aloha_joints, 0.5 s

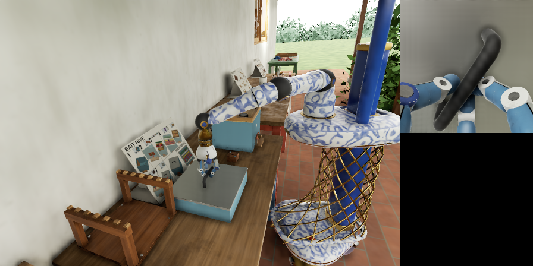R joints -39 83 -53 50 58 67 24, 650 211 90, 1 0 -100, 90 -43 1, 5, tips 0 -16 146, 7 4 147, -7 4 147. Torso joints 596. Base. Camera 669 1076 649, 0 -92 -38, -100 3 -8
[-0.685, 1.442, -0.923, 0.869, 1.018, 1.177, 0.414, 0.04, 0.000, -0.016, 0.146, 0.007, 0.004, 0.147, -0.007, 0.004, 0.147, 0.596, 0.000, 0.000, 0.000]

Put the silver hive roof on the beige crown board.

[-0.688, 1.440, -0.923, 0.875, 1.019, 1.176, 0.412, 0.15, 0.000, 0.008, 0.133, -0.020, -0.012, 0.123, 0.021, -0.012, 0.123, 0.596, 0.000, 0.000, 0.000]
